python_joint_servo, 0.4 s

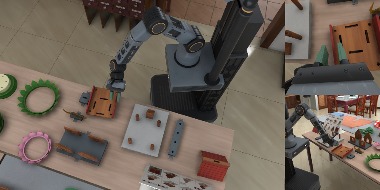R joints -15 39 111 84 39 46, 502 239 799, 16 69 -71, 97 -24 -1, 29. Torso joints 421. Base. Camera 388 853 2065, -3 -44 -90, -100 7 0
arm.servo_j([-0.259, 0.683, 1.931, 1.462, 0.678, 0.796])
arm.gripper.move(0.029)
torso.move(0.421)
base.move(0.000, 0.000, 0.000)

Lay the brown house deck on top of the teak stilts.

arm.servo_j([-0.267, 0.699, 1.924, 1.480, 0.671, 0.781])
